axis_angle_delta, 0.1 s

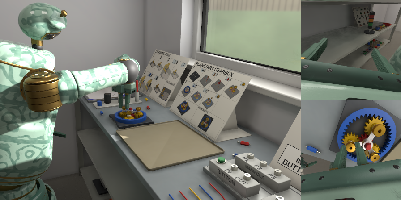R 531 113 827, 0 -1 -100, 57 -82 0, 22. L 232 310 607, 69 -72 -7, -71 -66 -25, 110. Base. Camera 24 -1100 1276, 45 84 -30, 88 -47 1

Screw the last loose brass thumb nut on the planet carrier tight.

right position: 0.1 0.0 0.0; rotation: -0.01 -0.01 -1.00 30.5; gripper: 0.0
base: 0.0 0.0 0.0
